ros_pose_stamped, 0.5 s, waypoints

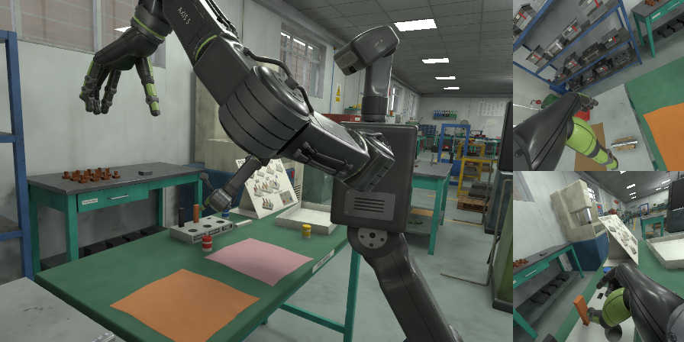R 619 -268 111, 76 -32 -57, -25 -95 20, 25, tips 15 19 124, 15 74 126, 6 43 74, -10 40 66, -22 39 60. L 464 384 477, 0 0 -100, -100 0 0, 96, tips 15 12 123, 21 -106 124, 4 -106 125, -13 -107 122, -28 -104 102. Base. Camera 46 900 472, 30 -94 -16, -95 -31 5
right_pose: {position: {x: 0.6194, y: -0.2684, z: 0.1106}, orientation: {x: 0.882, y: -0.066, z: 0.442, w: 0.147}}
right_gripper: {position: 0.0246}
right_thumb: {thumb_x: 0.0147, thumb_y: 0.0193, thumb_z: 0.1241}
right_index: {index_x: 0.0153, index_y: 0.0743, index_z: 0.1256}
right_middle: {middle_x: 0.0062, middle_y: 0.0434, middle_z: 0.0742}
right_ring: {ring_x: -0.0100, ring_y: 0.0404, ring_z: 0.0657}
right_little: {little_x: -0.0215, little_y: 0.0387, little_z: 0.0597}
left_pose: {position: {x: 0.4637, y: 0.3841, z: 0.4773}, orientation: {x: 0.707, y: -0.707, z: 0.000, w: 0.002}}
left_gripper: {position: 0.0960}
left_thumb: {thumb_x: 0.0151, thumb_y: 0.0120, thumb_z: 0.1231}
left_index: {index_x: 0.0211, index_y: -0.1057, index_z: 0.1242}
left_middle: {middle_x: 0.0040, middle_y: -0.1062, middle_z: 0.1253}
left_ring: {ring_x: -0.0125, ring_y: -0.1069, ring_z: 0.1215}
left_little: {little_x: -0.0281, little_y: -0.1044, little_z: 0.1022}
base: {forward: 0.0000, left: 0.0000, turn_left: 0.000}

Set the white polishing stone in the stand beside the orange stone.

right_pose: {position: {x: 0.5861, y: -0.3119, z: 0.0972}, orientation: {x: 0.944, y: 0.142, z: 0.244, w: 0.170}}
right_gripper: {position: 0.0245}
right_thumb: {thumb_x: 0.0149, thumb_y: 0.0190, thumb_z: 0.1241}
right_index: {index_x: 0.0152, index_y: 0.0746, index_z: 0.1249}
right_middle: {middle_x: 0.0061, middle_y: 0.0436, middle_z: 0.0739}
right_ring: {ring_x: -0.0100, ring_y: 0.0406, ring_z: 0.0657}
right_little: {little_x: -0.0213, little_y: 0.0387, little_z: 0.0597}
base: {forward: 0.0002, left: 0.0000, turn_left: 0.000}
